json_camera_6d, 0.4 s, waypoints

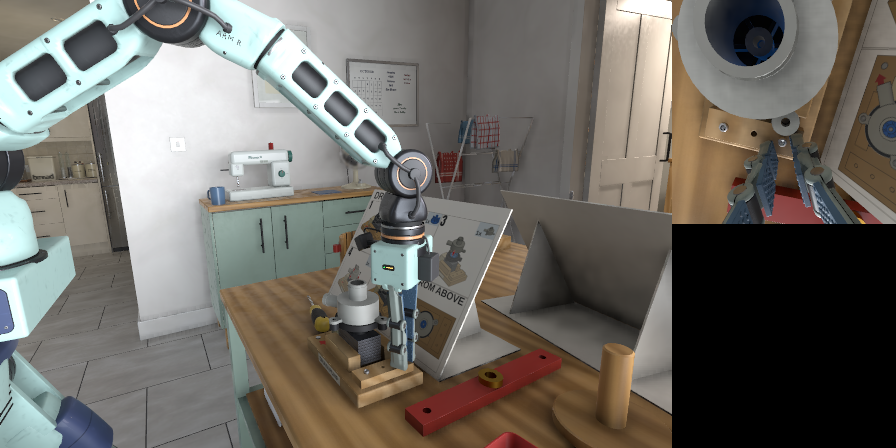R 105 201 586, 4 98 20, 56 -18 81, 17. Base. Camera 374, -4 -98 -20
{"arm": {"position": [0.105, 0.201, 0.586], "rotation": [-0.827, -0.080, 0.557, 0.561, -0.185, 0.807], "gripper": 0.017}, "base": [0.000, 0.000, 0.000]}

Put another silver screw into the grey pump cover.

{"arm": {"position": [0.105, 0.204, 0.587], "rotation": [-0.827, -0.079, 0.557, 0.561, -0.186, 0.807], "gripper": 0.008}, "base": [0.000, 0.000, 0.000]}
